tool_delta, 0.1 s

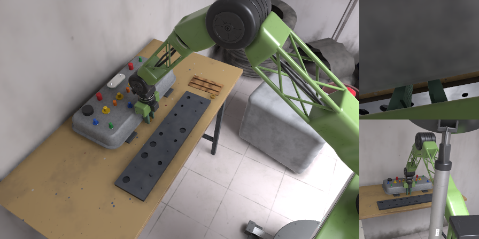R -128 930 755, 0 100 0, 50 0 87, 23. Camera 933, 0 77 63, 100 0 0

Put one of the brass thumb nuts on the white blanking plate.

R498500498500500500491
